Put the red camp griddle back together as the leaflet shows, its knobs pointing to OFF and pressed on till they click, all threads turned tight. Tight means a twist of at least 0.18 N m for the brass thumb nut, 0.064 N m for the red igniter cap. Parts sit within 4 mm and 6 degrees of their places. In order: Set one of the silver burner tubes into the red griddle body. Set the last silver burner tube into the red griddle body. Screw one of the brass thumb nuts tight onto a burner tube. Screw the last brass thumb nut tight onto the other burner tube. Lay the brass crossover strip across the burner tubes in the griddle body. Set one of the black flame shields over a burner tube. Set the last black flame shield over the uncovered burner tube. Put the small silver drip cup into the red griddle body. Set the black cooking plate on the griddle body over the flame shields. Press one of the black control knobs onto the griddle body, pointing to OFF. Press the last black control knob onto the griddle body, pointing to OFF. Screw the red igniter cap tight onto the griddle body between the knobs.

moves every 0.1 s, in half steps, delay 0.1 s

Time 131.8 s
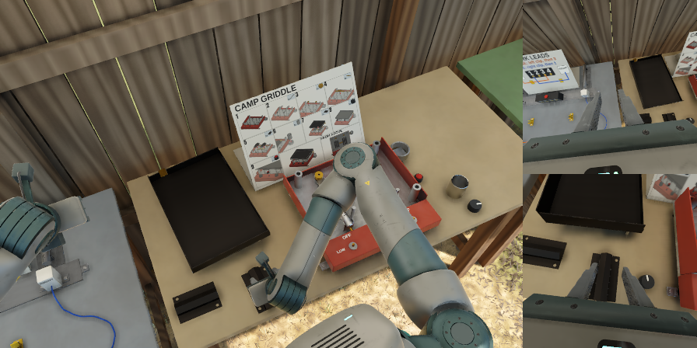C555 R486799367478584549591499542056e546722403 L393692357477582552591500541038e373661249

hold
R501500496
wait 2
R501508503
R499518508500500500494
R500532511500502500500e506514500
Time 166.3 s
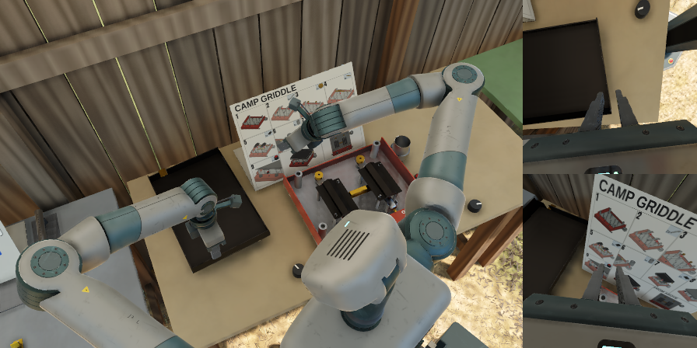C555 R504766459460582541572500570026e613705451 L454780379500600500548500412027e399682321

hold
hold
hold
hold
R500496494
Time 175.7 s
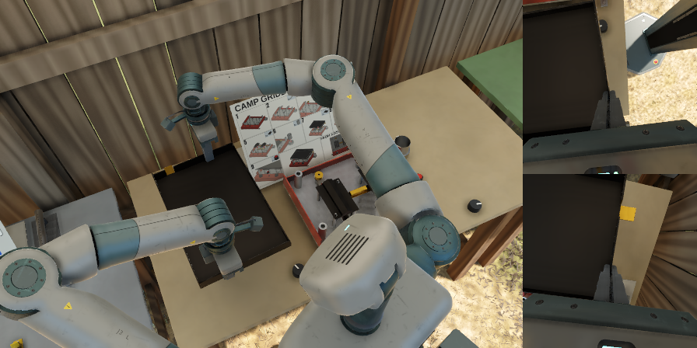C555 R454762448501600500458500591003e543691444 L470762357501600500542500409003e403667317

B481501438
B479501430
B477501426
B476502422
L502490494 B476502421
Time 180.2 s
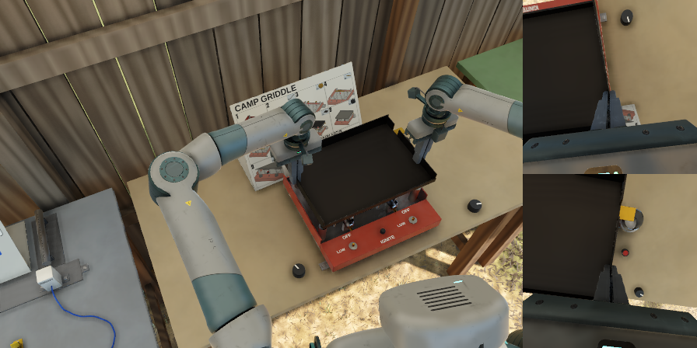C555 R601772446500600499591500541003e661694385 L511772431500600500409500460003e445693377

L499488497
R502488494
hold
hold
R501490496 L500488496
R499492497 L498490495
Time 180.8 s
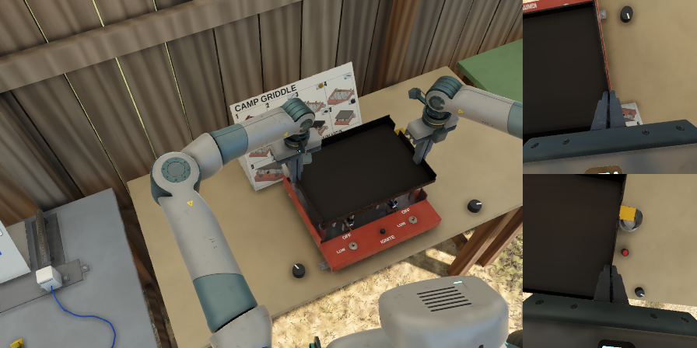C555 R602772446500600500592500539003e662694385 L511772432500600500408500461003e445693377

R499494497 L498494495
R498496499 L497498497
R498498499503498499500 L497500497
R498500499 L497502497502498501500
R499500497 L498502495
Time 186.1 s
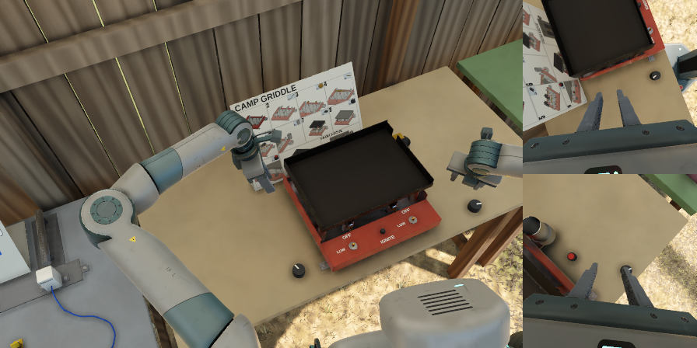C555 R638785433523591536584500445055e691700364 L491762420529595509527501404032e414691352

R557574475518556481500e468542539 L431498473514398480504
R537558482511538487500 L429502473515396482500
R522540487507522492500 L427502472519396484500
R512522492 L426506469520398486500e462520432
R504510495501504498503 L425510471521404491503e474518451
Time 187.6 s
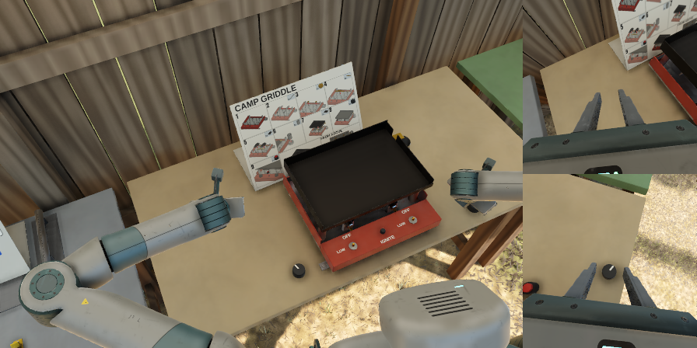C555 R649801428547582533556500417061e686709370 L460766408497582558600500506039e394700320

hold
R503498499
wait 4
R503508499
R506520502500500500492
R507534503
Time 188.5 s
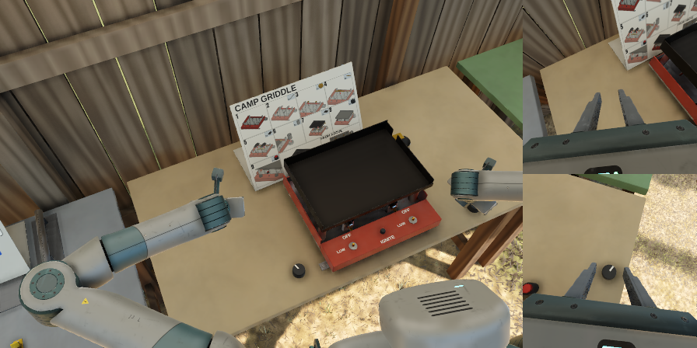C555 R650801428547582533556500417061e686710370 L460766408497582558600500506039e394700320

R509540504500500500494
R507536503
R504528500
R501516498
hold
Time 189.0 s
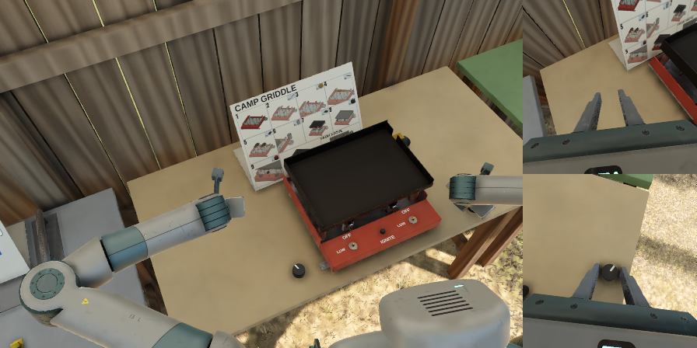C555 R651808429547582532556500417046e685714371 L460766408497582558600500506039e394700320

hold
R501498498499500502482
hold
hold
hold
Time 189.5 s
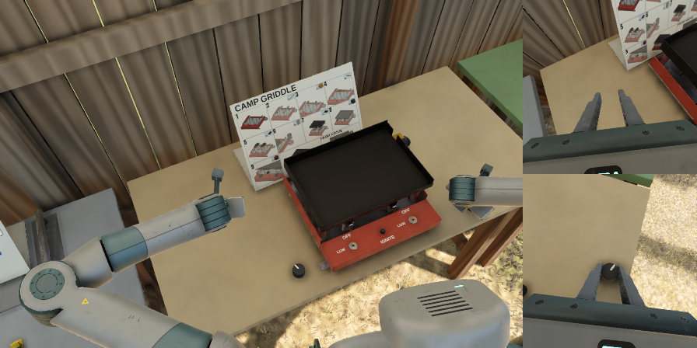C555 R651809429547582532556500417036e686714371 L460766408497582558600500506039e394700320

hold
hold
R497490497501494498500
R489482496501486498500
R475468492500470500500e508476490
R461454491500454500500
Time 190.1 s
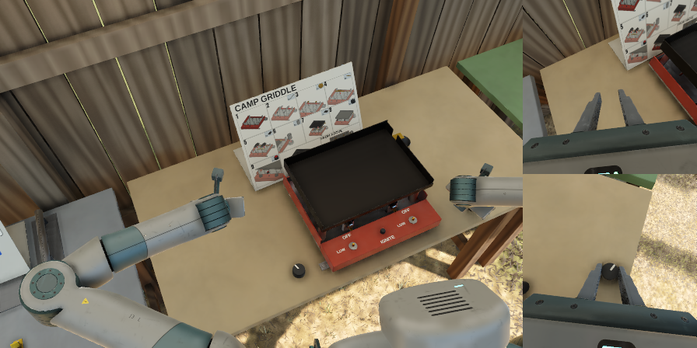C555 R649807429545582535562500421036e687713370 L460766408497582558600500506039e394700320

R441442486500434500500
R426436482500418500500
R411436476500404500500e541466449
R403440473500398500500e552484438
R396444470499394502500
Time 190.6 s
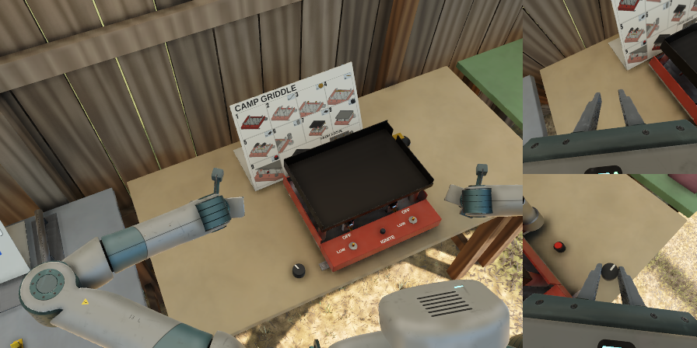C555 R634795425519582554595499468036e694706361 L460766408497582558600500506039e394700320

R391450466499394502500
R388454463499394502500
R387460459500394500500
R388472457499396502500
R391482456499400502500
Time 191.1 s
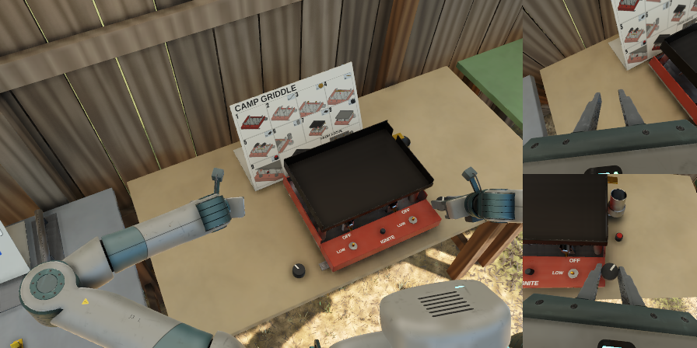C555 R612786417478583552591499541036e701703352 L460766408497582558600500506039e394700320

R403496458501412503500
R419506465501428503500e486500520
R442514473499450502500e488514521
R462516481499470502500e488520519
R481512488e490516513
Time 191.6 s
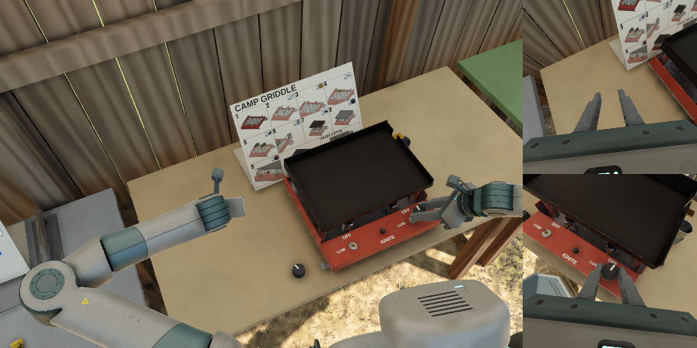C555 R596788411456583535562500579036e699703354 L460766408497582558600500506039e394700321

R492506493500494500500e498512506
Re496504505
hold
hold
hold
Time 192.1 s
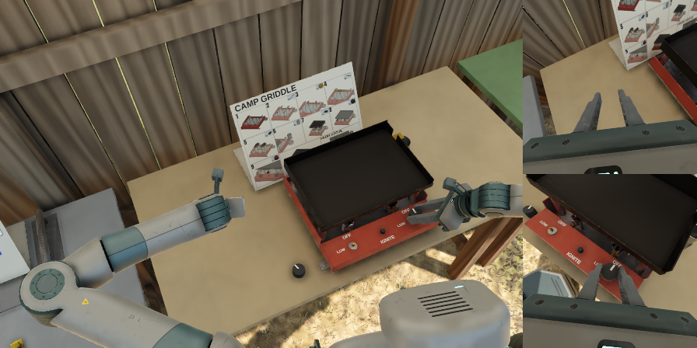C555 R595789410455583534559500580036e699705355 L460766408497582558600500506039e394700320

R500500500
R502502501
R502506501
R502510501
R500512500
R501512498
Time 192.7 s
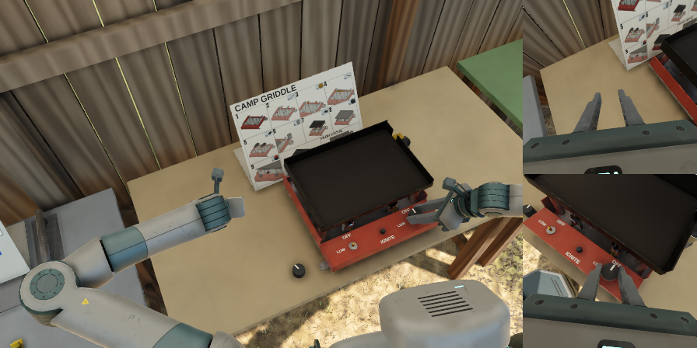C555 R595790410455583534559500580036e699705355 L460766408497582558600500506039e394700320

R501512498
R501512498
R501512498
R501510498
R501508498
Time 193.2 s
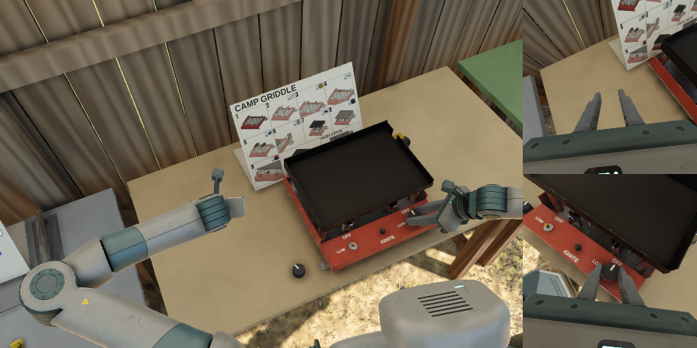C555 R595793410455583534559500580036e699707356 L460766408497582558600500506039e394700320

hold
hold
hold
R501508498
R501514498
R501522498
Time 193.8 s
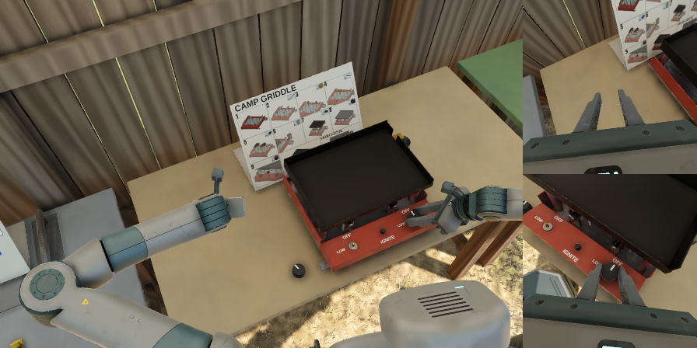C555 R595793411454582534559500581036e699708356 L460766408497582558600500506039e394700321

R501528498
R501532498
R501536498
R501538498
R501536498
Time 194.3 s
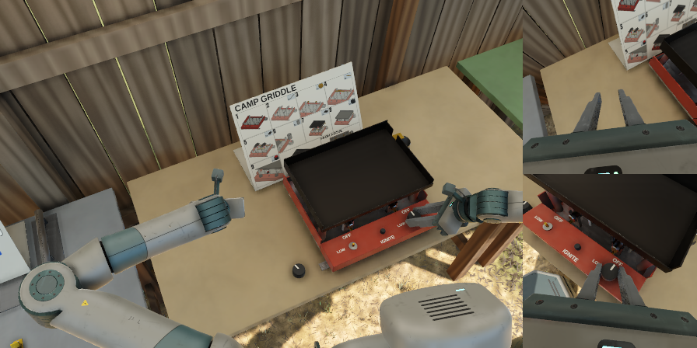C555 R595794410453581535559499580036e699709355 L460766408497581558600500506039e394700321

hold
hold
hold
R501522498
R501512498e488492515
R501504498
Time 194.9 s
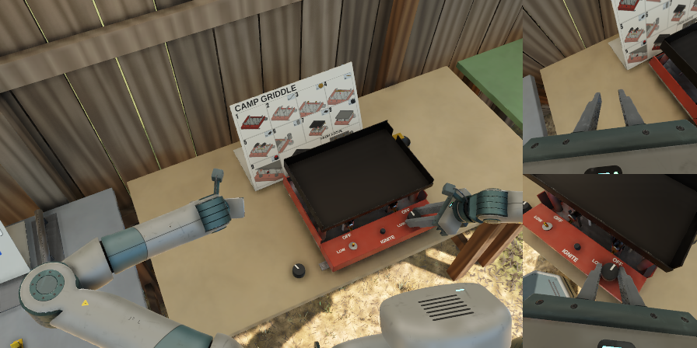C555 R595794411453581535560500580036e699709355 L460766408497582558600500506039e394700321

R501498498
R499496497
hold
hold
hold
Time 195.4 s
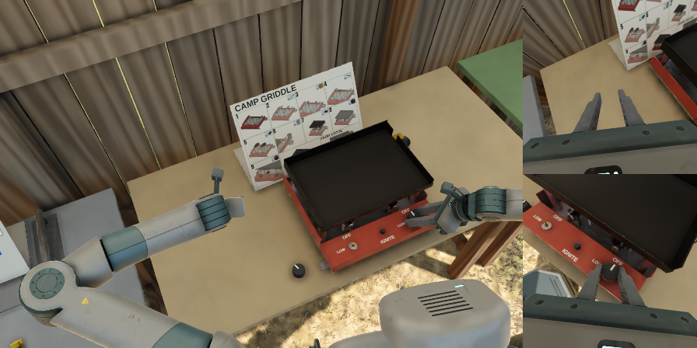C555 R595794411455583534560500580036e698708356 L460766408497582558600500506039e394700320

hold
R499498497
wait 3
R501498498500500500510
R501498498500500500509
hold
hold
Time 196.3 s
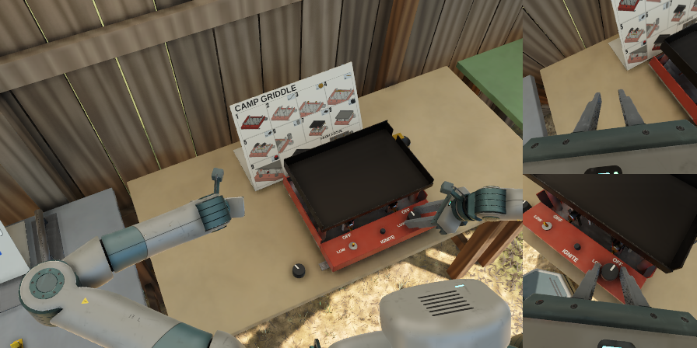C555 R595794411455583534560500580045e698708356 L460766408497582558600500506039e394700320

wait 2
R501488498 L509504493500504500500
R501476498 L520510486498512499500
R505456498 L541522477497526501500
R513442499500504500500 L560532467497542501505
R533432502500514500500 L584546455497562501500
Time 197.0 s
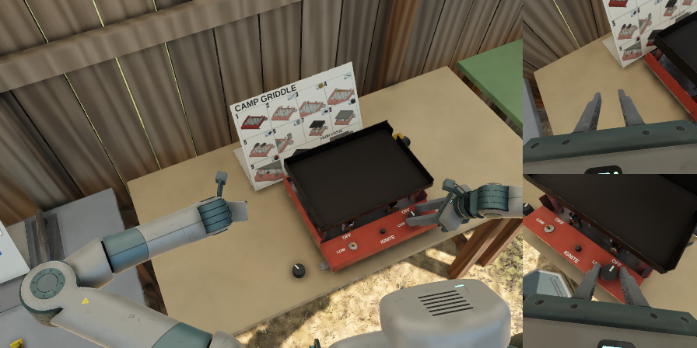C555 R596790411455582534560500580045e699706355 L464768406501582557600500497039e394700321

R552428505500526500500e530474451 L599556444497578501511e496520499
R578434509500540500500e537484437 L609564435497590501500e500516506
R599442510502552501500e540492430 L613564430496594500506e507512520
R615452512502564501500e539502427 L614566428496596500500e512508537
R625456514500570500500e535506432 L612568426496596500503e521504555
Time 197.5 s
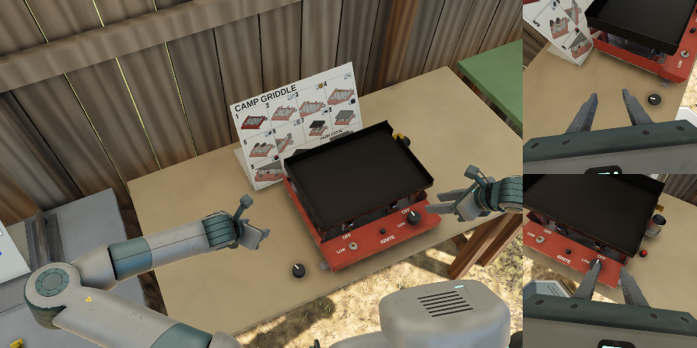C555 R609776413464582544577500564045e705702345 L485781395530584545583501444056e394704321

R630460514500572500500e530508439 L608570426497594501500e531512570
R630462514500572500500e525508447 L601570428497590501500e536524578
R629464511502572501500e520506454 L589566436499578502500e540528580
R627468510502568501500 L575558445500564500500e543522577
R615474508501560498500 L553546458500544500500
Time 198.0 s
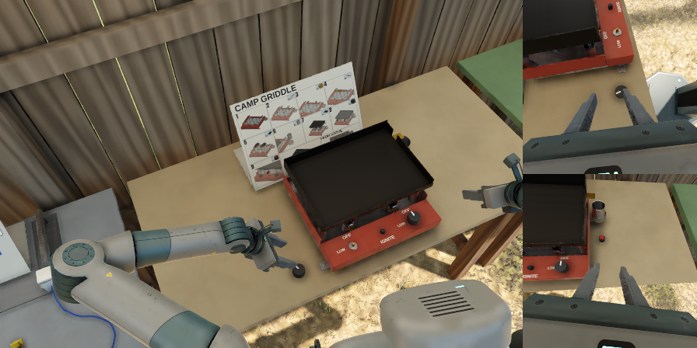C555 R638768416492582557599501513045e713704329 L508796380550585515530500404059e401708338

R598482506501548498500 L535532471500528500500
R572488502501532498500 L517518485
R549494502501520498500 L507508492
R526496499
hold
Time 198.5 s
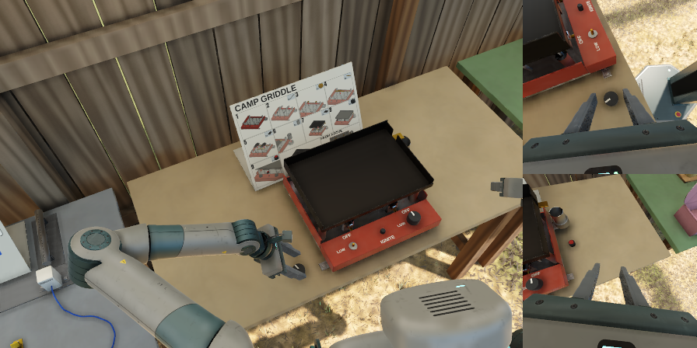C555 R653766417505582557600500490045e715706325 L512801377552585509518500402059e404710343

hold
R499498497500500500500
R499498497
hold
R496498494 L496494500500498500500
R491496486500498500500 L490488505500492500500
R474494477500494500500 L477474515501482498500
R453492471500486500500 L460460525501466498500
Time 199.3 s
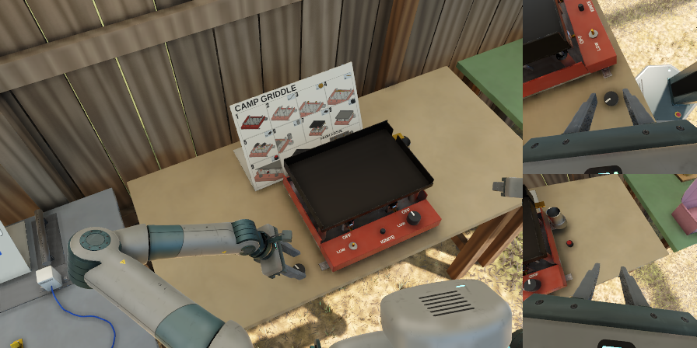C555 R653766417506582557599500490045e715706324 L512800378552585510520500402059e403709341

R427490472500476500500 L440444539501448498500
R402490477500464500500 L422432553501430498500e457484423
R381490486500458500500e476470555 L408424565501418496500e461486423
R367492496500454500500e464460576 L398424574503410497500e469488430
R359494503500458500503e453456593 L394426575503408497500e478490446
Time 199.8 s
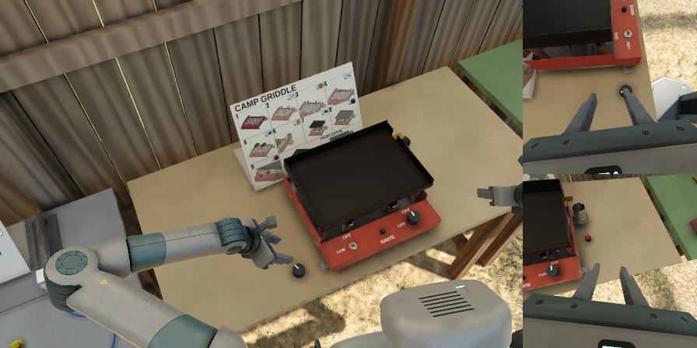C555 R636764412494582557599500510045e712702332 L497787387544584531559499419059e395707326

R357496505497462501500e443458602 L389426575503406497500e485488462
R357498503497466501500e435460608 L387428570503404499500e492484477
R359500499499468502500e427464607 L386428563504404500500e499482491
R358502495500472500500e420470608 L393436551504412500500e501480503
R359502488502474501500e414474606 L402444542504426500500
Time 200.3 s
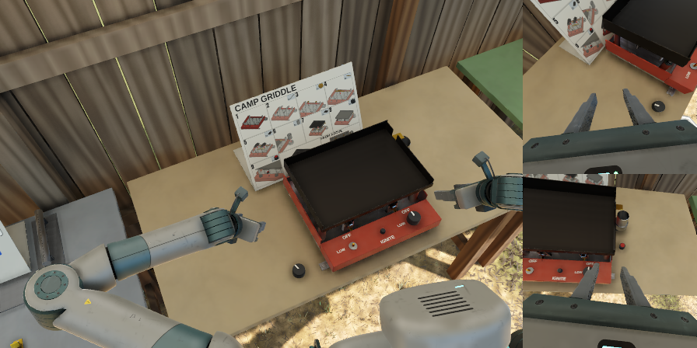C555 R607764413480582553593500536048e698693353 L475773402516583553596499473059e393704320

R360504480500476500504e408476604 L422458530504444501500
R362504474499476502500e403478595 L442472523502464501500
R362506468499476502500e398482591 L465486512501480503500
R364508463499476502500e394488586
R367508457500476500503e389494582 L496496500
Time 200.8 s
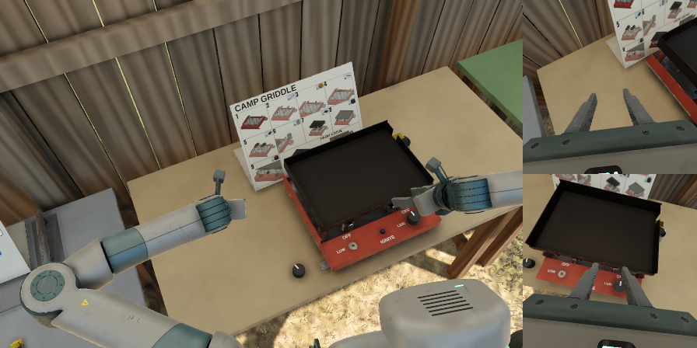C555 R578765409471583549586500551052e677689374 L461766408497582557600500505059e394702321

R369510451500476500500e387496576
R372512444500474500500e385500569
R374514436499474502500e384504562
R381520430499472502504e387512555
R386524424499470502500e389518549
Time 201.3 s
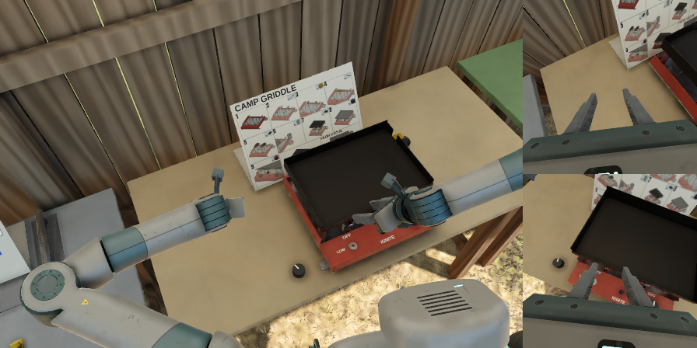C555 R551768398463583543576500565059e652688388 L460766408496582557600500506059e394702321

R392532420501466503500e389530543
R398540415499464502500e393538538
R403552418500462500500e405548536
R410564427500460500500e409558529
R417576442500462500500e424568524
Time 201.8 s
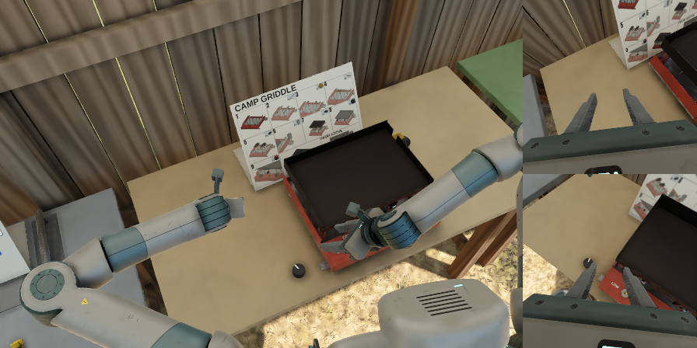C555 R530775383455583534560500580059e634693394 L460766408496582557600500506059e394701321

R425586460499464502500e435574518
R435592479499472502500e447578514
R446586494499480502500e460574510
R461574502500488500500e467564507
R475554503e479546505
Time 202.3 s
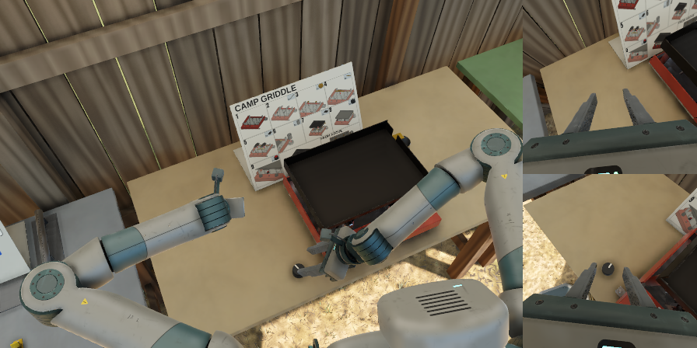C555 R515793375448583522540500592059e620708398 L460766408496582557600500506059e394701321

R487532501
R496516500
hold
R503500499
hold
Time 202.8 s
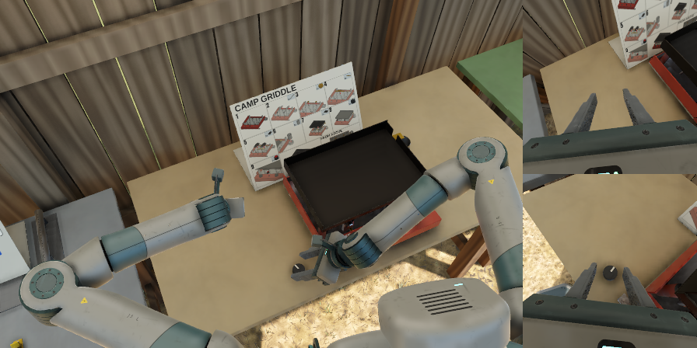C555 R511800376448583521537500593059e616714399 L460766408496582557600500506059e394701321

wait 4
R504498500 L503496497
hold
hold
hold
L503498499
hold
R501504498
R498514499501498503500
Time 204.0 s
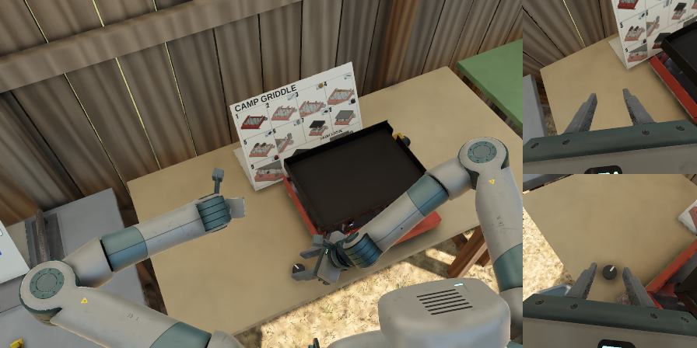C555 R512800376448583521538500593059e617714399 L460766408496582557600500506059e394701321

R496528500501496503494
R494540504
R496542505500498500493e496534499
R497536501e494524500
R500522500
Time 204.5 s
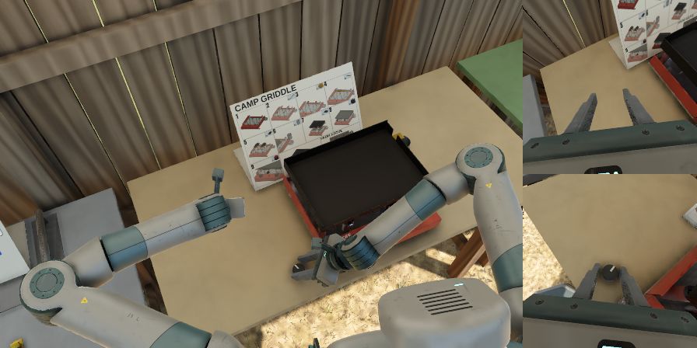C555 R510807377447582520536500593046e617721398 L460766408496582557600500506059e394701321

hold
hold
hold
R501500496500500500482
hold
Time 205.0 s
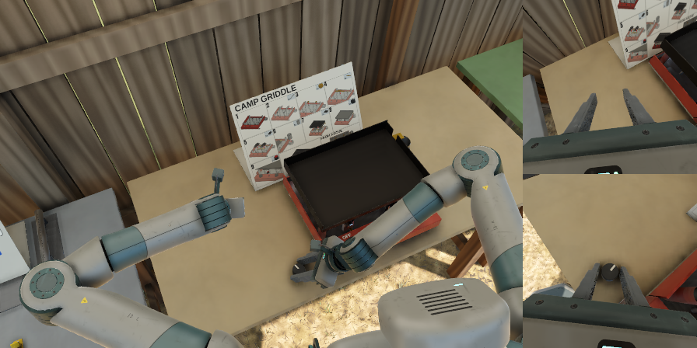C555 R510809377447583520536500593046e616722398 L460766408496582557600500506059e394701321

hold
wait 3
R503488499
R506476500
R518456505502504501500
R535440509502506501500e532450500
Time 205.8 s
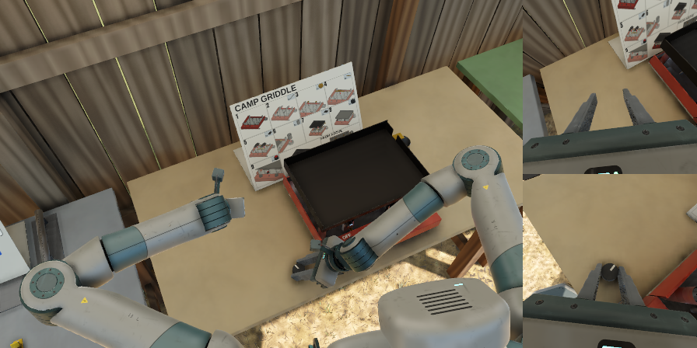C555 R510807377447583520536500593036e617719399 L460766408497582557600500506059e394701321

R558426516500512500500e555436496
R578418521500516500500e580426492
R598420529500520500500e596428484
R611428534500522500500e614436476
R619444537500522500500e622448468
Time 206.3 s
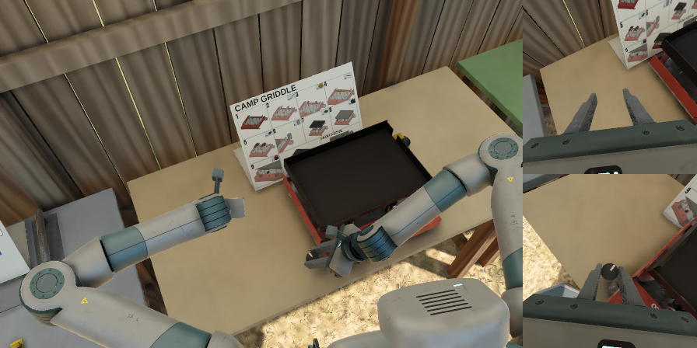C555 R524792382449582526545500589036e633706396 L460766408497582557600500506059e394701321

R617462537500522500500e621464463
R605480534500520500500e604480463
R588496528500516500500e584496466
R563508516501512498500
R540514507
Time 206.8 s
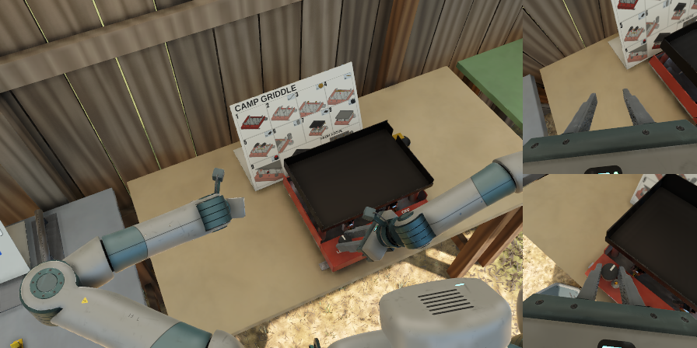C555 R544786389453582532556500583036e652702391 L461766408497582557600500506059e394701321

R522512500500504500500
R511506500500502500500
hold
hold
hold
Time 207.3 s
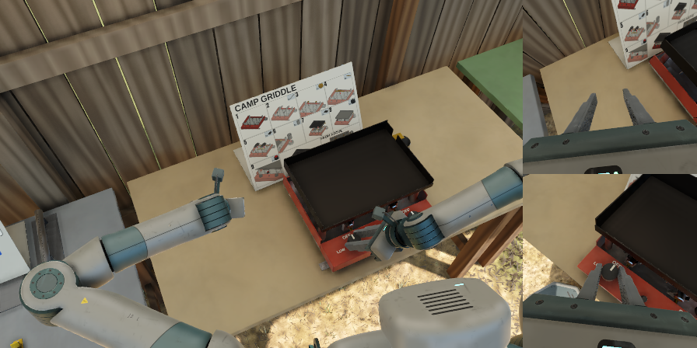C555 R549789390454582534559500581036e657704389 L460766408496582557600500506059e394701321

hold
R501500498
R501504498
R503508499
R503510499
R503512499
R501512496
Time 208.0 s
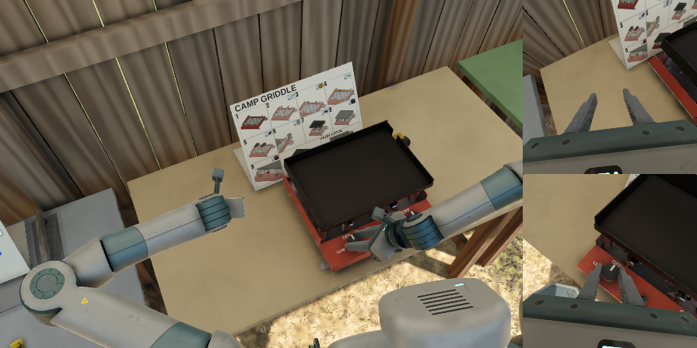C555 R549790390454582534559500581036e657706389 L460766408496582557600500506059e394701321

R501512496
R501512496
R503512499
R503512499
hold
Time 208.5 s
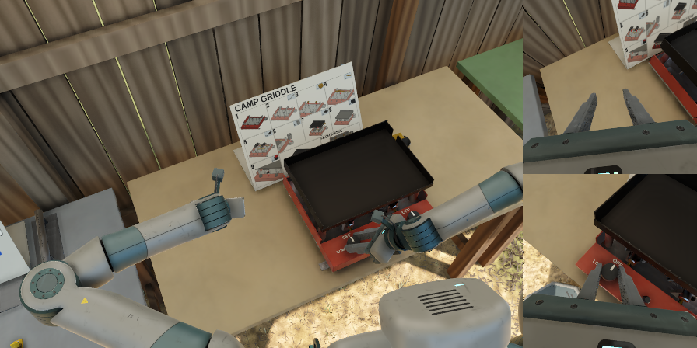C555 R549793390454582534559500581036e657709389 L460766408496582557600500506059e394701321

hold
hold
R501510498e495504502
R501516498e497508503
R501522498e497516503
R501528498e497522503
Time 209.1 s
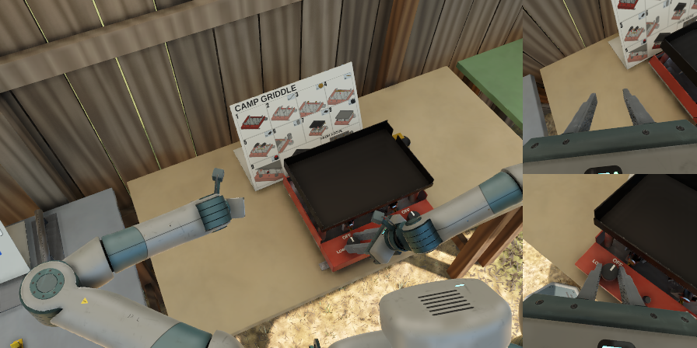C555 R549793390454582534559500581036e657709389 L461766408496582557600500506059e394701321

R503532499e495524502
R501536498e492520505
Re492520505
hold
hold
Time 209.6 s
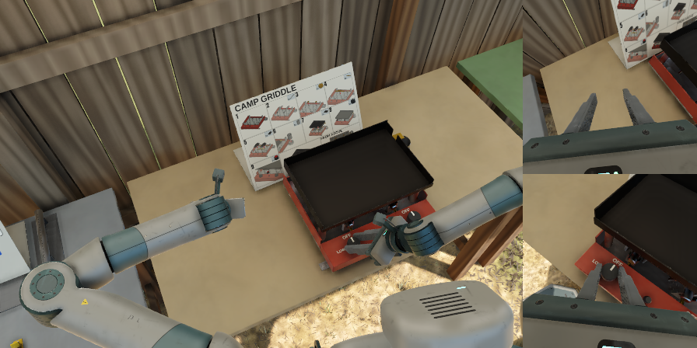C555 R549794390453581535559500581037e658711389 L461766407496582557600500506059e394701321

hold
hold
R501520496
R501512496
R501504498
R501498498
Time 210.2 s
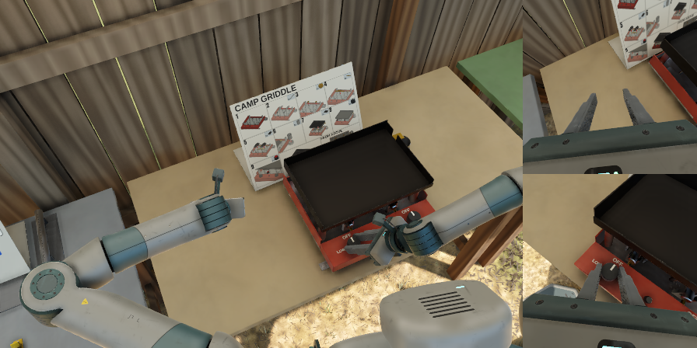C555 R549794390453581535559500580036e657711389 L460766408496582557600500506059e394701321

R501496498
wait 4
R501498498500500500500
hold
hold
hold
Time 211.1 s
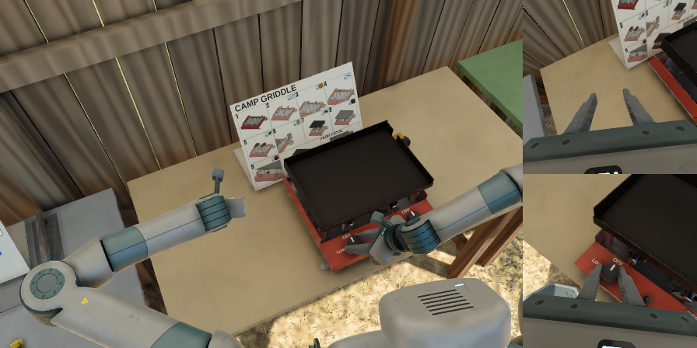C555 R549794390454582534559500580036e657710389 L460766408496582557600500506059e394701321

hold
hold
hold
hold
R501498498500500500510
R501498498500500500509
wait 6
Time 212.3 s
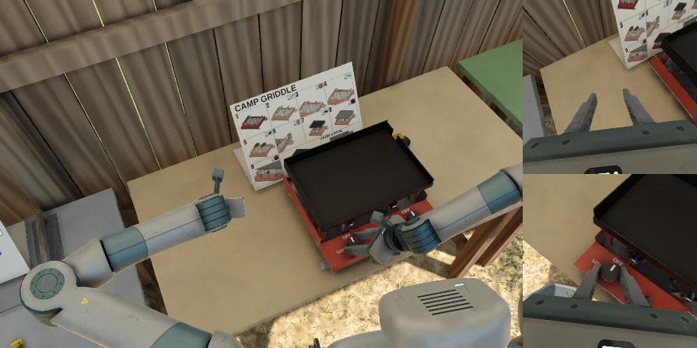C555 R549794390455582534559500580045e656710389 L460766408496582557600500506059e394701321

R503500497
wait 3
R501488498
R501472498500498500500
R500448500
R502426501500496500500e509424488
R505400504499494497500e510392480
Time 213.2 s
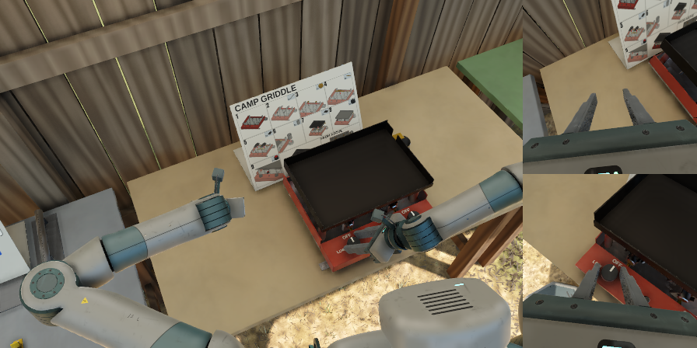C555 R549790391454583533559500581045e657704389 L460766408496582557600500506059e394701321

R509380505497492497500e513368466
R515370512495486492500
R523370518493482491500
R532372527492476488500
R544378536492474488500
